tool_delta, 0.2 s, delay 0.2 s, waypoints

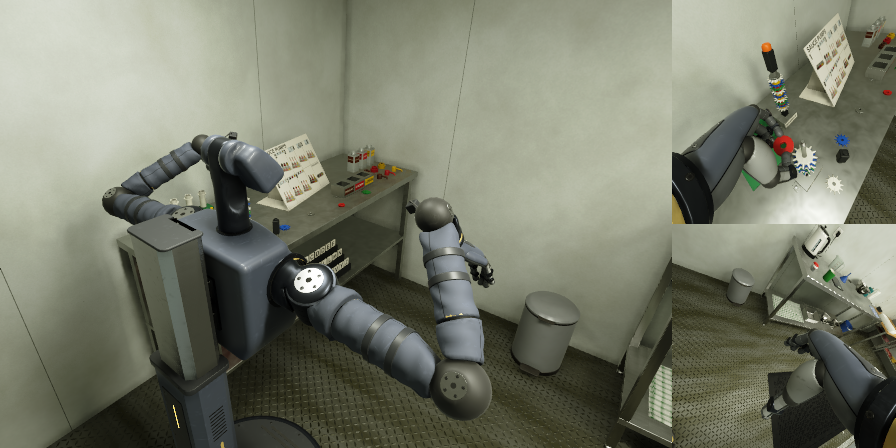R 289 528 742, 0 100 0, 93 0 37, 96, tips 15 -12 123, 21 106 124, 4 106 125, -13 107 122, -28 104 102. L -380 541 1396, 39 91 16, 39 0 -92, 15, tips 17 -26 107, 17 -67 108, 6 -45 63, -10 -43 55, -22 -42 51. Base. Camera 1613, 1 46 89, 100 -2 0

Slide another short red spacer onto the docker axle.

R499500500t500500500 L520498510500500500485t500493497i501508497m500500500r500500500l501500500 B500500500
